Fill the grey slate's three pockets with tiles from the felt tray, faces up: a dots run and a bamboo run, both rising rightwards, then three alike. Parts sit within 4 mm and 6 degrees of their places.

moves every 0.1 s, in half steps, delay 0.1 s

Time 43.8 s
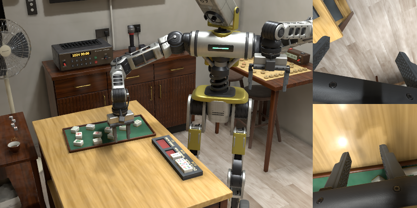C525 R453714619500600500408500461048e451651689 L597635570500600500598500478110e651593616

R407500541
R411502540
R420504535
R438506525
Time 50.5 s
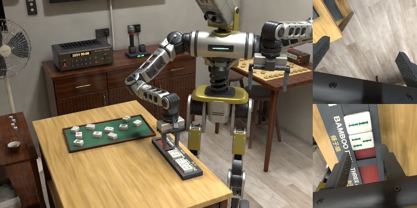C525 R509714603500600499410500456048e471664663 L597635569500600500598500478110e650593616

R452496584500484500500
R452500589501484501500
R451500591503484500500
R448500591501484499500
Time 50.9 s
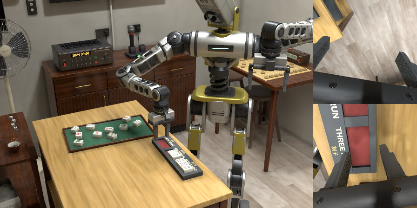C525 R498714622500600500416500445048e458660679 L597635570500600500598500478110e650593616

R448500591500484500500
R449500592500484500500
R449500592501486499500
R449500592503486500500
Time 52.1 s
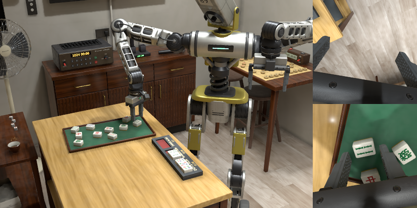C525 R469715674500600500439500421048e450612724 L597635570500600500598500478110e650593616

hold
hold
R501518501500498500500
R501536501
R500536500
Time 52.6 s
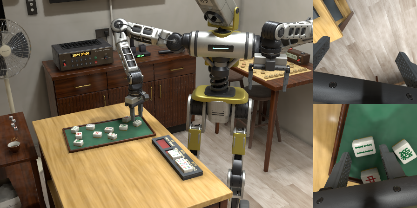C525 R469716674500600500440500420048e450613724 L597635570500600500598500478110e650593616

R500524500
R501512501
hold
hold
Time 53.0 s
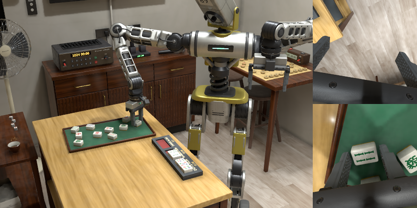C525 R469722675500600500440500420048e448617722 L597635570500600500598500478110e650593616

R500500500500500500481
hold
hold
hold
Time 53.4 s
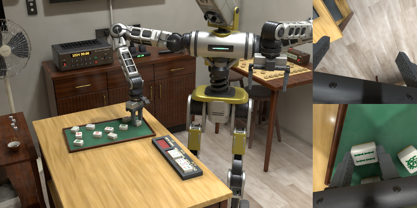C525 R469722675500600500440500420038e448617722 L597635570500600500598500478110e650593616

R500496500
R500478500
R502458496
R509456486501506499500
R518466469501512499500
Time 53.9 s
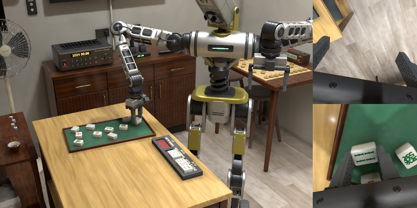C525 R469717674500600500440500420038e449614723 L597635570500600500598500478110e650593616

R527478450503514500500
R537484435503516497500
R543492423503516497500
R546498421501516499500
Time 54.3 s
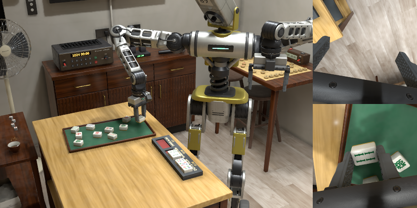C525 R475712664502600502432502427038e447621720 L597635570500600500598500478110e650593616

R548500416501516499500
R548500416501516499500e511590421
R548500416501516499500
R548500416500514497500
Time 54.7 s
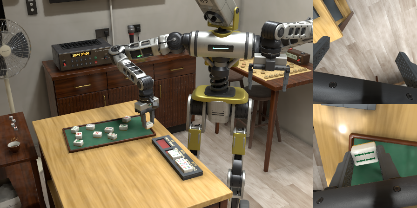C525 R486711646504600503423505436038e448643705 L597635570500600500598500478110e650593616

R549502418500514497500
R548500416501516499500
R546500418501516499500
R547500419500516497500
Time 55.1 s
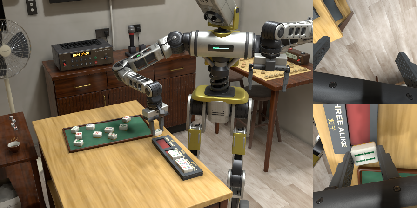C525 R496711627506600504416507446038e455657686 L597635570500600500598500478110e651593616

R546502423500516497500
R540504429500516497500
R531508446500514497500
R521510464500510497500
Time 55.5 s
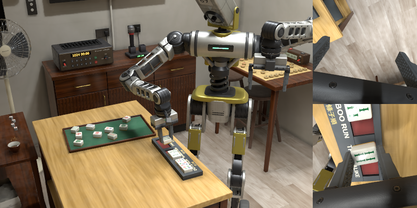C525 R506712610508600505410510457038e465663670 L597635569500600500598500478110e651593616

R509508483499506499500
R502502496
hold
hold
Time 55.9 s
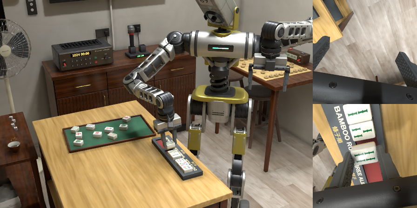C525 R509714605510599504408511461038e468664666 L597635569500600500598500478110e651593616

R501514499
R502528496
R502526496
R499516499
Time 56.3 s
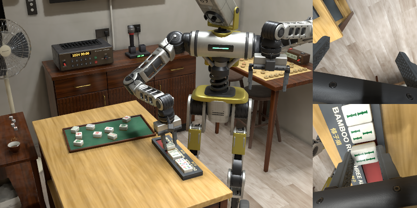C525 R509717605510599504408511461038e469665666 L597635570500600500598500478110e651593616

R497510500
R496508498499500501500
R499508499495500510500
R501508501492500518510
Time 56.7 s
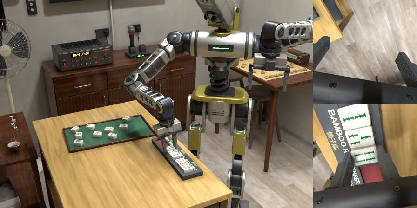C525 R509719605509599504408510461038e469665666 L597635570500600500598500478110e651593616

R501506501494500514500
hold
hold
R500496500
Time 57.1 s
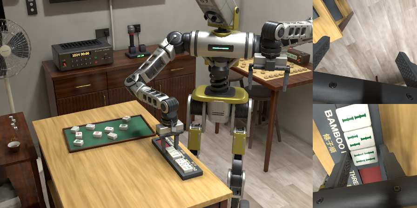C525 R509721605500600500408500461048e470666666 L597635570500600500598500478110e651593616

R500482500
R499468501500498500500
R490470515501494501500
R478480532500490500500
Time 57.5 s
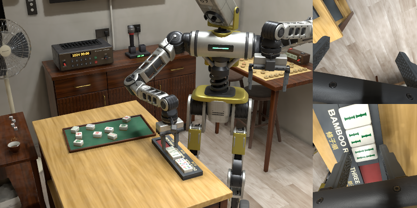C525 R509717605501600500408501461048e469665665 L597635569500600500598500478110e651593616

R466488551500486500500
R454492568500484500500
R448496579500482500500
R445500585501482499500
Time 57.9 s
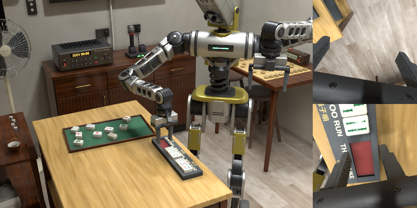C525 R502714616500600500412500452048e461661675 L597635569500600500598500478110e651593616

R444500586503484500500
R441500586501484501500
R442500588500484500500
R444500586501484499500
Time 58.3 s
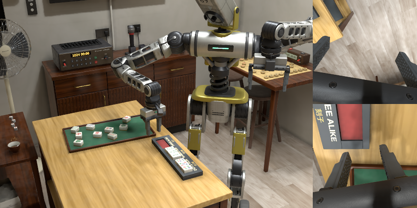C525 R489713635500600500420500440048e450651695 L597635569500600500598500478110e651593616

R444500586501484499500
R443500585500482500500
R443500585500482500500
R444500586500484500500
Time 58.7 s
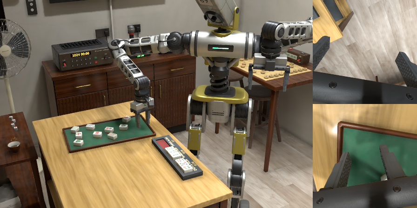C525 R476713654500600500428500430048e446632714 L597635569500600500598500478110e651593616

R442500588500484500500
R443500585501484499500
R447502581503484500500
R451504574501484501500
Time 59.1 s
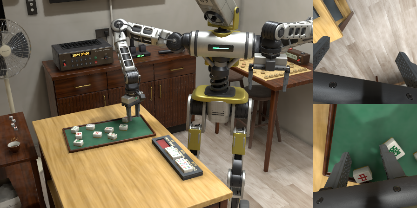C525 R464713673500600500438500422048e450610725 L597635570500600500598500478110e651593616

R462506556500486500500
R475508538500488500500
R487508518
R496502507500498500500
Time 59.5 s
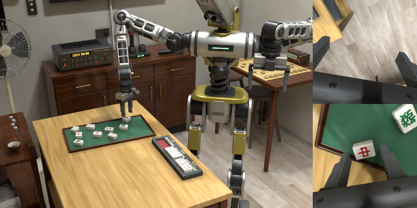C525 R455715686500600500447500415048e454601728 L597635570500600500598500478110e651593616

R500500500
hold
hold
hold
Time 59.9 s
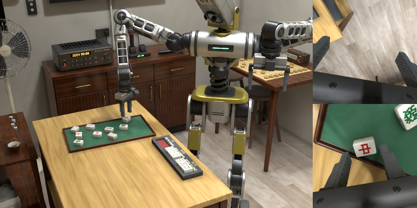C525 R455715686500600500447500415048e454601728 L597635570500600500598500478110e651593616

R500518500
R500534500
R500534500500498500500
R500526500
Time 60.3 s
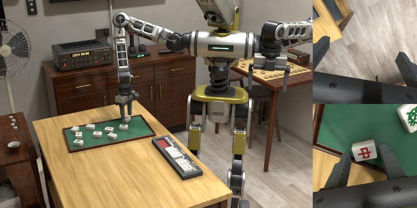C525 R455720686500600500448500415048e453604727 L597635570500600500598500478110e651593616

hold
R500504500
hold
R500500500500500500481
hold
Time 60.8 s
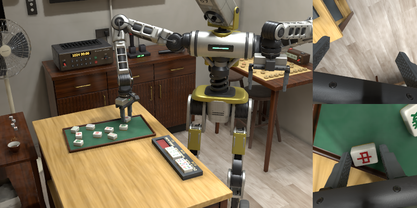C525 R455722686500600500448500415048e451607726 L597635570500600500598500478110e651593616

hold
hold
R500488500
R500466500
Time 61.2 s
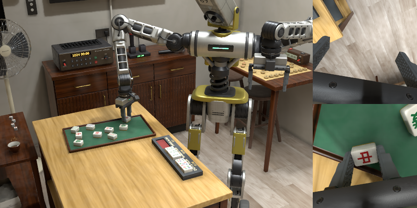C525 R455722686500600500448500415038e451607726 L597635570500600500598500478110e651593616

R506456492500504500500e515474519
R516460479501510499500e509490516
R529472461503516497500e497510500
R541482442503518497500
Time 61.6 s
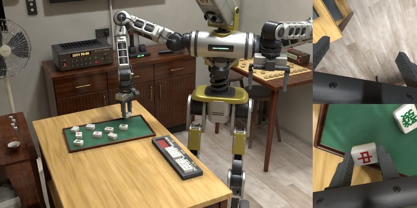C525 R456714684500600500445500416038e454602728 L597635570500600500598500478110e651593616

R550490428503518497500
R556494419501518499500
R559498417501520499500
R559500414501520499500
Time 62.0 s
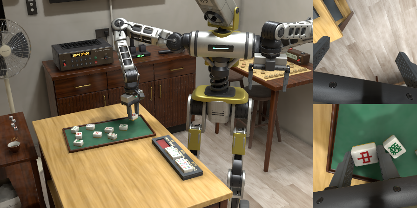C525 R467711669502600502434503425038e449614724 L597635570500600500598500478110e650593616

R559500414501518499500
R559500417503518497500
R559500417501518499500
R560500415501518499500
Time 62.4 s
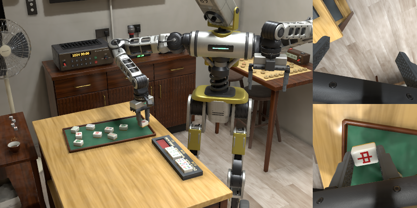C525 R480711650505600504424506436038e447637710 L597635570500600500598500478110e650593616

R560502415500518497500e528574410
R560502415500520497500
R557500418500520497500
R554502424502518496500
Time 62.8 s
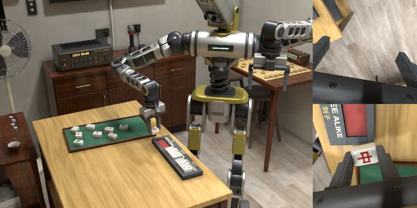C525 R493712631507600504415508448038e453655691 L597635570500600500598500478110e651593616

R544506436500516497500
R532510453500514497500
R519510474500510497500
R507504490500506500500
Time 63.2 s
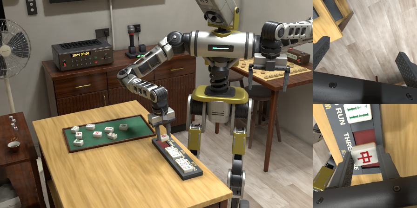C525 R503713617510599504409511459038e461662677 L597635569500600500598500478110e651593616

hold
R500500500
hold
R500508500
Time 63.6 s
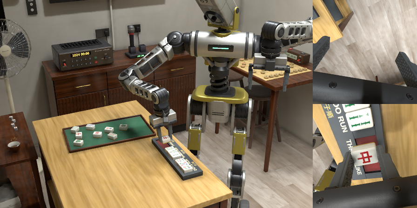C525 R504713616510599504408511461038e462663675 L597635570500600500598500478110e651593616

R501522499
R501528499
R501522499
R497512497
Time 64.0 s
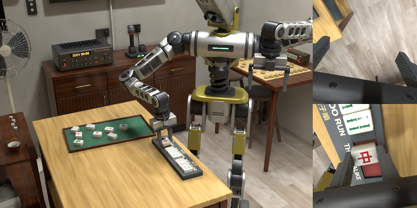C525 R504718616510599504408511461038e462664676 L597635569500600500598500478110e651593616

R494508497
R497506497497500506500
R501508499493500515500
R503508500492500518510
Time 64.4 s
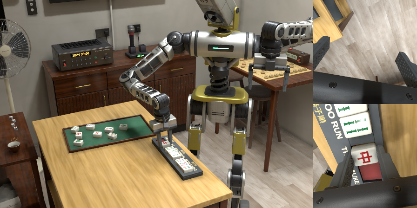C525 R504720615507600503408507461038e463665676 L597635570500600500598500478110e651593616

R503504500495500510500
hold
hold
R499492501
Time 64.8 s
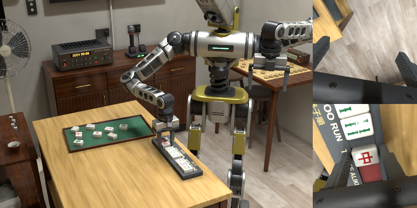C525 R505721615500600499408500461048e464665675 L597635569500600500598500478110e651593616

R499474501
R491468503500504500500
R474474508500508500500
R453484517500512500500
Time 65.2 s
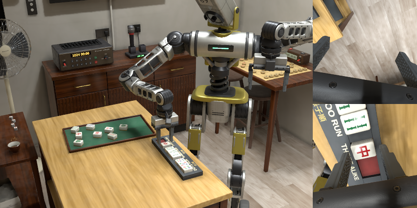C525 R503716616500600500407500463048e462664675 L597635569500600500598500478110e651593616

R431490526500514500500
R416494533501514499500
R407498536501514499500
R403500537500516500500
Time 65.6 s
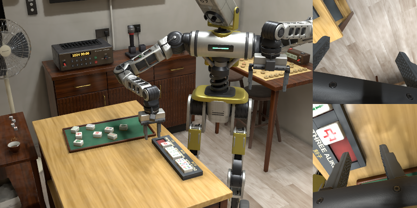C525 R487714622501600500404500473048e455658685 L597635570500600500598500478110e651593616

R401500538501516501500
R401500538501514501500
R401500536500514500500
R401500536500516500500
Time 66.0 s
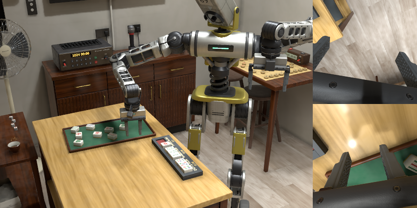C525 R465714630500600500401500484048e449649698 L597635570500600500598500478110e651593616

R403500537500516500500
R403500537500514500500
R401500538500514500500
R406500537500516500500
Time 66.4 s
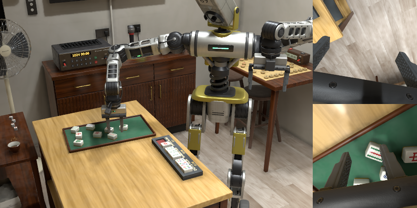C525 R443714639500600500400500496048e447640707 L597635570500600500598500478110e651593616

R411502534501516501500
R426506526501514501500
R447510520500512500500
R470508512499508501500
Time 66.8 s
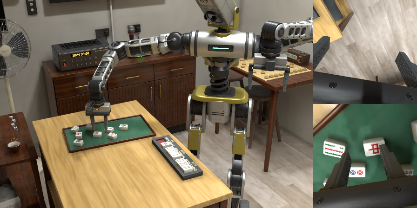C525 R425714645501600500400500507048e447637710 L597635570500600500598500478110e651593616

R486504505
hold
hold
R500518500
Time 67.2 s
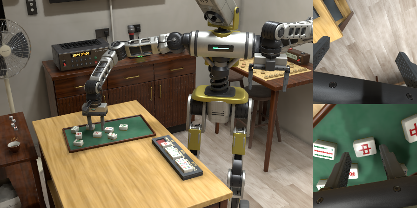C525 R422715647500600500400500509048e447637710 L597635570500600500598500478110e651593616

R499534501500502500500
R499534501
R501526501
R500514500
